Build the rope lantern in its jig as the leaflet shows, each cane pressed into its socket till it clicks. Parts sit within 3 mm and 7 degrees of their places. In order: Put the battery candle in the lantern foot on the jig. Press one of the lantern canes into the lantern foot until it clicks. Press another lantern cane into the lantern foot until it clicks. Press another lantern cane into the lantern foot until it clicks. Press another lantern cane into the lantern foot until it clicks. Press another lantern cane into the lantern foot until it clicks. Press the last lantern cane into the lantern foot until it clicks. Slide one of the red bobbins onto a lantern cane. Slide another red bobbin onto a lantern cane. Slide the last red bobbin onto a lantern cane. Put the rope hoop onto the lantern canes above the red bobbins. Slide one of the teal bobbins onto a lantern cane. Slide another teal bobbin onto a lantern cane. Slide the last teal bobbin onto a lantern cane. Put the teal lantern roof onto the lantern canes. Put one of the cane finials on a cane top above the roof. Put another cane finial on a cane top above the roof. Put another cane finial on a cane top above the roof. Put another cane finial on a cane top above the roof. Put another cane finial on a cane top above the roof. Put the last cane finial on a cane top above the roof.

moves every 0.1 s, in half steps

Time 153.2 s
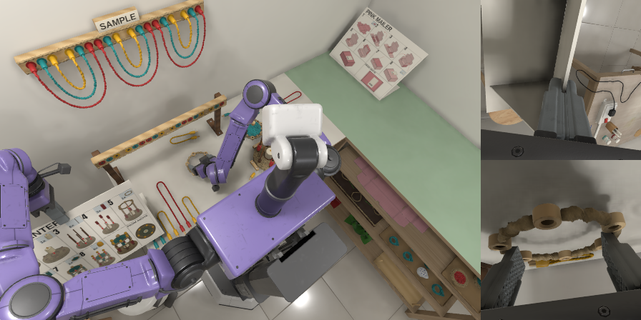C563 R482768378460572557418500442084e535664390 L393701294525589463550455426003e421645242

R547506495e520512520
Re514510514
hold
hold
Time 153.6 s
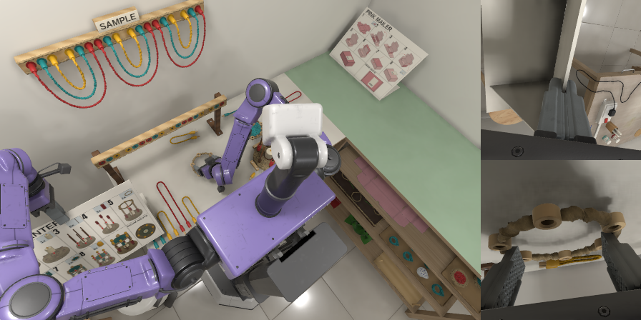C563 R487769377460572557418500443084e537666393 L392701294525589463550455426003e420645242

hold
R502500499
hold
R502500499
R502504499
R502510499e505516507
R502518499e509530512
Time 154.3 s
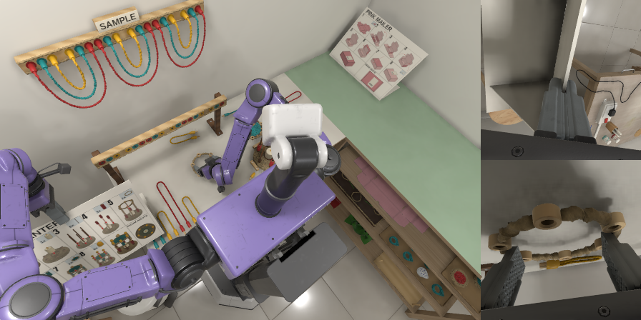C563 R487769377460572557418500443084e537667393 L392701294525589463550455426003e420645242

R502522499e512538515
R502520499e511536513
hold
hold
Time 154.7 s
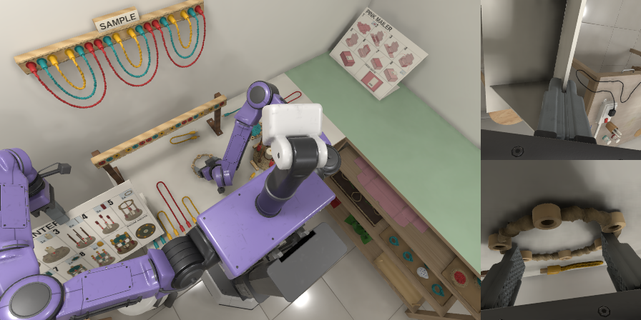C563 R487773377460572557418500443084e539672395 L393701294525589462550455426003e421645242

R500502500
hold
hold
R500500500500500500490
R502500499500500500490
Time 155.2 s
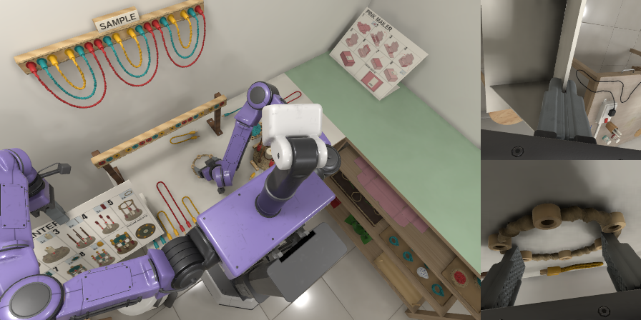C563 R487773377460572557418500443082e539672395 L392701294525589463550455426003e421645242

R502498499500500500490
R502498499500500500494
hold
hold
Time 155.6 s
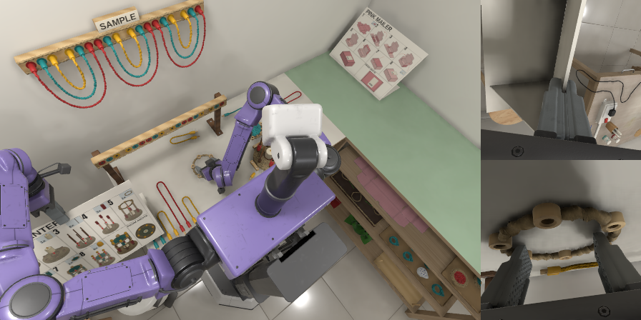C563 R487773377460572557418500443068e539672395 L392701294525589463550455426003e421645242

hold
R501500502497500497500
R501500502491500493500
R501498502480502486500
R502498499471502481500
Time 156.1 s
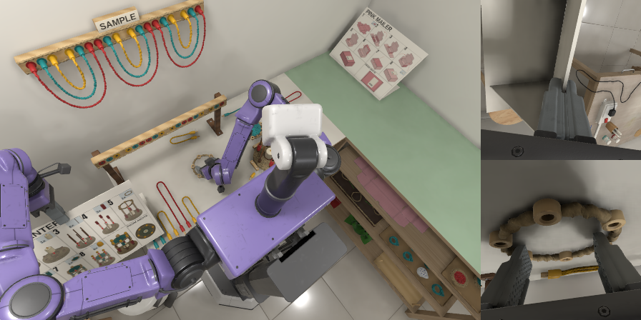C563 R487773377464576553418500443068e540671396 L392701294525589463550455426003e421645242

R502496499463500475500
R503494497460500472500
R501492497456500469500
R502490495454500468500
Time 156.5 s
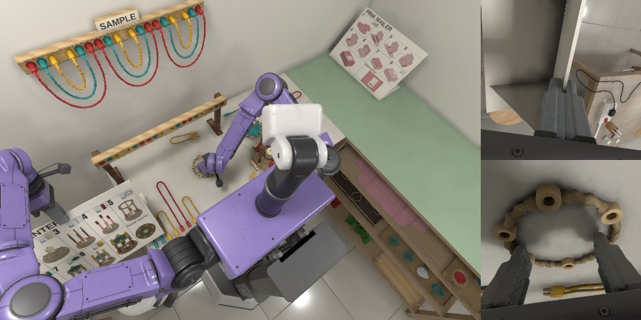C563 R488772377476590537418501443068e545666398 L393701294525589463550455426003e421645242

R502490493452500469500e537490518
R502488493453500471500e537500520
R500488496455500472500
R502488495458498473500
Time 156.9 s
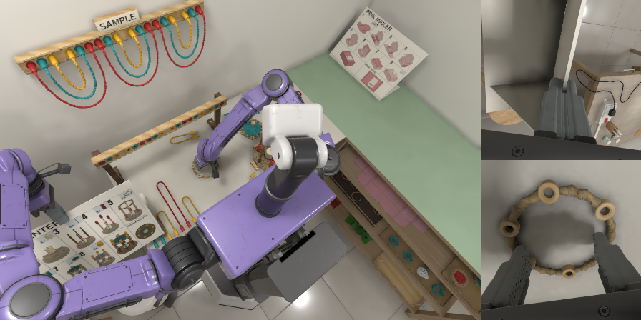C563 R488771376491598515418501443068e550665401 L393701294525589463550455426003e421645242

R501490497466498477500
R500492496474498482500
R501496497483500489500
hold
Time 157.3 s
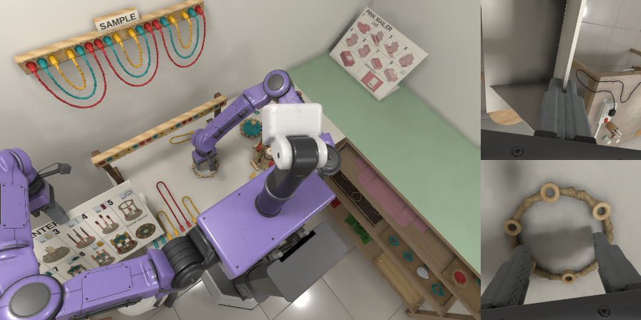C563 R488769376500600501418500443068e552667402 L392701294525589463550455426003e420645242

hold
hold
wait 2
R502510499
R502522499
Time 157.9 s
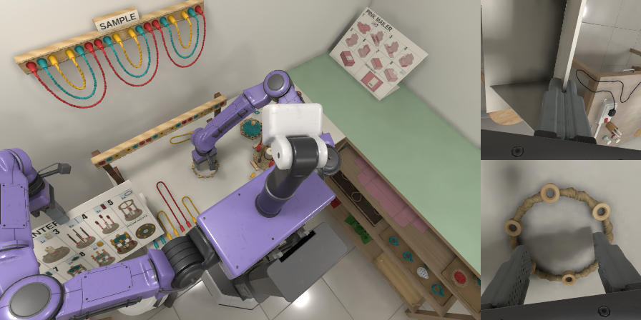C563 R488770376500600500418500443068e552667402 L392701294525589463550455426003e420645242

R502534499
R502536499e494528500
R500528500e496520500
Re498518501
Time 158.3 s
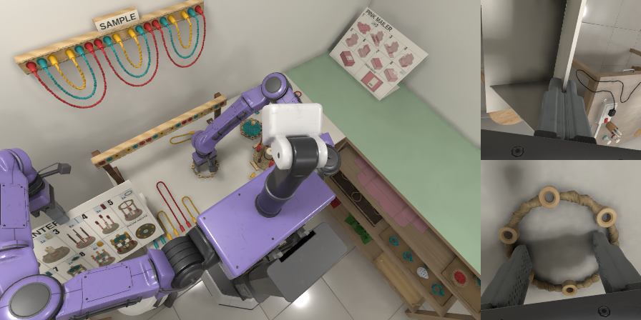C563 R488774375500600500418500443068e551670402 L392701294525589463550455426003e420645242

hold
R501502502500498500519
R501498502
hold
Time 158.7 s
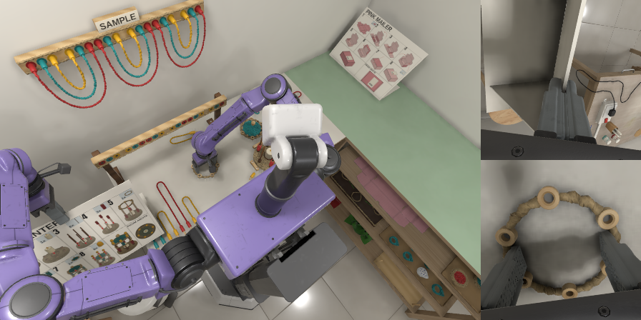C563 R488775376500600500418500442082e551672402 L392701294525589463550455426003e421645242

R502498499500500500500
R502498499
hold
R500496500
R500486500
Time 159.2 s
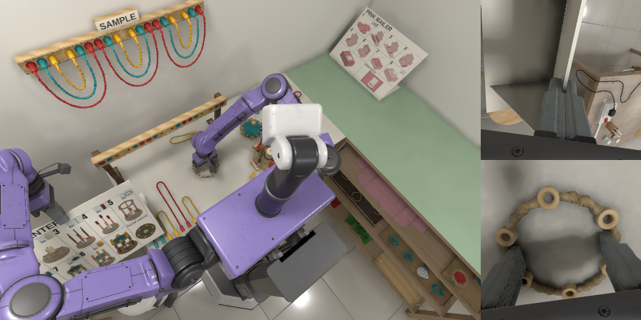C563 R488775376500600500418500442082e551671402 L392701294525589463550455426003e421645242

R501470502 L503498501
R508442505 L510498509
R521416509500502500500e542446510 L522498519
R544400522500510500500 L545498539
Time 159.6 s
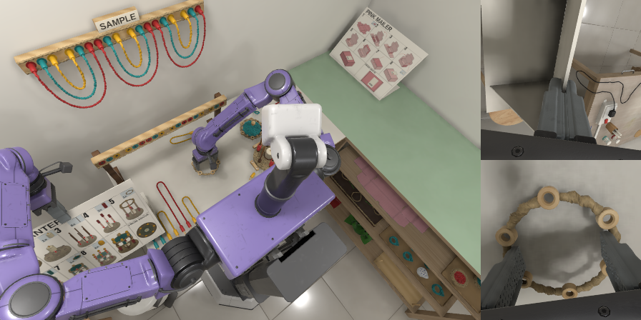C563 R489767376500600500418500443082e553667402 L394701296525589463550455426003e420645243

R571398535500520500500 L565498559
R590400547500526500500e616428514 L582498576
R603404551500530500500e634434510 L589500584
R608406554499530498500e642446502 L594500586
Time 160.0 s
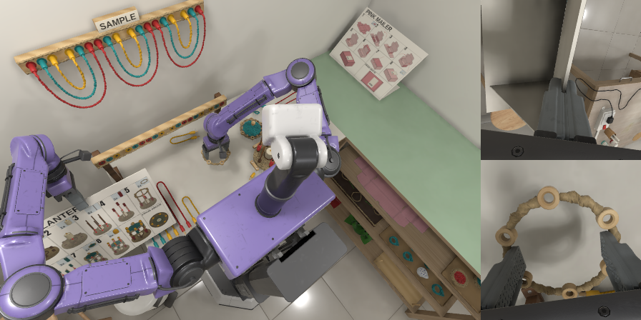C563 R501752383499600501412500453082e568656405 L405701306525589463550455426003e419645247

R608406554499530498500e647456494 L595500588
R608408554499528498500 L595500588
R608408555499528498500 L595500588
R607414562499530498500 L595500588
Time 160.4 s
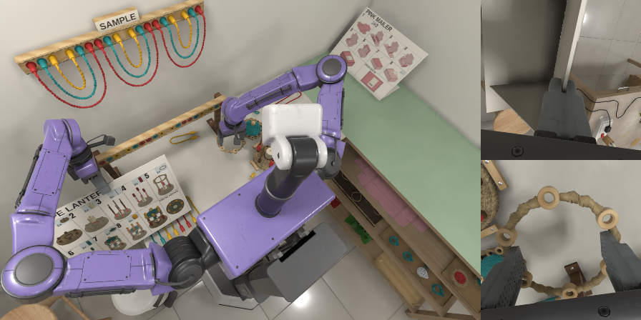C563 R517738391500600500406500466082e591650403 L418701319525589463550455426003e418644256

R606420571499532498500e642504464 L595500588
R599438587499532498500e630526466 L596500590
R591454600499530498500e610536469 L596500590
R582474610499528498500 L596500590
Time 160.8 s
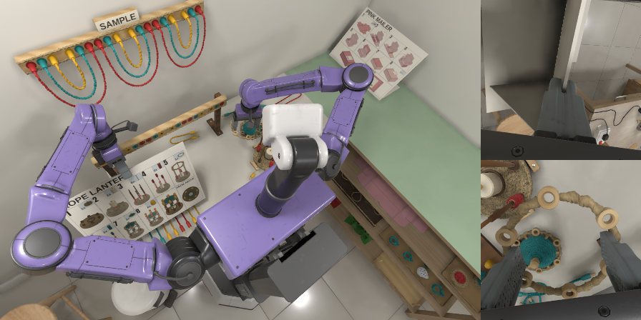C563 R531729404499600500402499482082e611652398 L432701332525589463550455426003e418643268

R571486614499526498500 L596500590
R555496595499520498500 L595500588
R540500573499516498500 L595500588
R525500544 L595500588
